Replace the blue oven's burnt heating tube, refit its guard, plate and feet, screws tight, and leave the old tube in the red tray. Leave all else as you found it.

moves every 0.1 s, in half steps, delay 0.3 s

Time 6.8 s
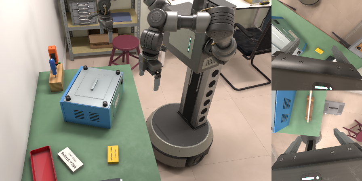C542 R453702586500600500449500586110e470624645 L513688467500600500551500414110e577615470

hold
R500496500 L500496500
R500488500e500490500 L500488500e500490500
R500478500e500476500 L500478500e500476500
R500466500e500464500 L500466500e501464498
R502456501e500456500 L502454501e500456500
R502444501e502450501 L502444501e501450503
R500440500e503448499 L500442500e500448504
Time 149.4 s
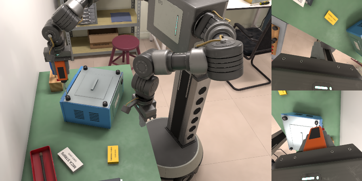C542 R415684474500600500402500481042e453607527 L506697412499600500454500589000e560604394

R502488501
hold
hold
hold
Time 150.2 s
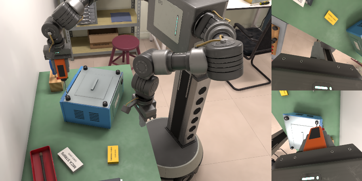C542 R415682474500600500402500481042e454606527 L506697412499600500454500589000e560604394

R500518500
R499516502
R500516500
hold
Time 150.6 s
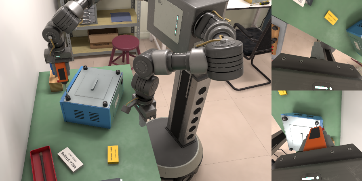C542 R415686474501600500402501481042e452608527 L506697412499600500454500589000e560604394

R498518499
hold
R499516502500500500500
hold
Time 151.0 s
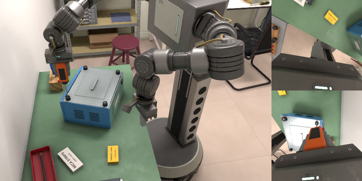C542 R415686474500600500402500481042e452608527 L507697412499600500454500589000e560604394

R497518501
hold
R498518499
hold
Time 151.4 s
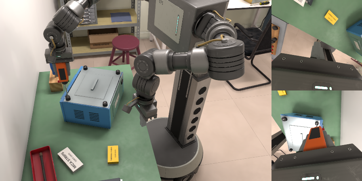C542 R416686474500600499402499482042e451608528 L507697412499600500454500589000e560604394

hold
R498520499
hold
hold
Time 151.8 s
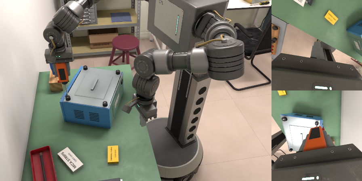C542 R416687474500600499402500482042e452608527 L507697412499600500454500589000e560604394

R498520499
hold
R498520499
hold
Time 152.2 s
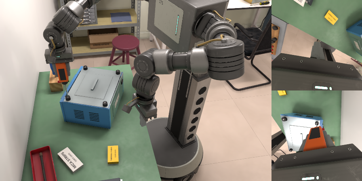C542 R416687474500600499402500482042e452609527 L507697412499600500454500589000e560604394

hold
hold
hold
hold
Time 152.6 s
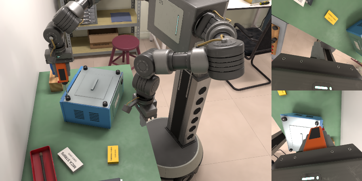C542 R416687474500600499402500482042e452609527 L507697412499600500454500589000e560604394

hold
hold
hold
hold
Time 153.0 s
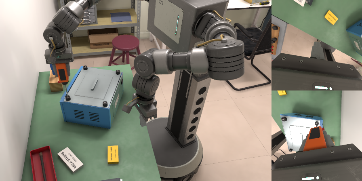C542 R416687474500600499402500481042e452609527 L507697412499600500454500589000e560604394

hold
hold
hold
hold
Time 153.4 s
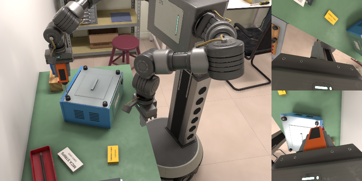C542 R416687474500600500402500481042e452609527 L507697412499600500454500589000e560604394

hold
R497518501
hold
hold
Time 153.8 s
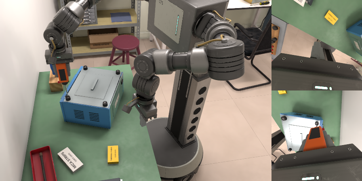C542 R416687474500600500402500480042e452609527 L507697412499600500454500589000e560604394

R497514501501500498500
R497510501500496500500
R498506499500494500500
R498504499500492500500
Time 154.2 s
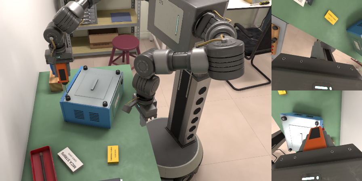C542 R416687474500600499402500480042e452609527 L507697412499600500454500589000e560604394

R498502499
hold
hold
R500490500
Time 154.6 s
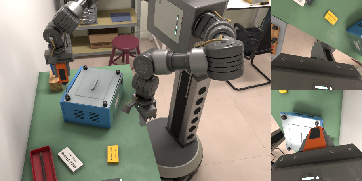C542 R415687474500600499403500476042e452608528 L506697412499600500454500589000e560604394

R500476500
R504456500
R519448498
R554460491500502500500
R589480484500504500500
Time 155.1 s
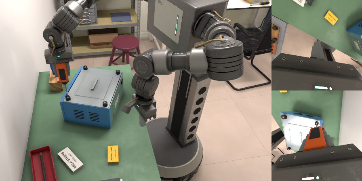C542 R415685474500600499403500476042e452606528 L506697412499600500454500589000e560604394

R608498480e501470512
R613500480500504500500e505474507
R614502481501504498500e513482497
R615502479501504498500
